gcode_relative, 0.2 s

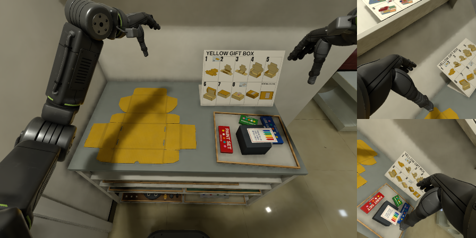R 481 -304 1223, 0 0 -100, 100 0 0, 81, tips 13 -10 103, 18 89 104, 3 89 105, -11 90 102, -24 88 86. L 645 87 1214, 35 -33 -88, -83 32 -45, 81, tips 13 10 103, 18 -89 104, 3 -90 105, -11 -90 102, -24 -88 86. Base. Camera 130 -1 1455, 63 0 -78, 0 -100 0

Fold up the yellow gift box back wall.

T2 G91 G1 X8.1 Y79.6 Z-67.7 A0.7 B1.2 C8.1 S80.6
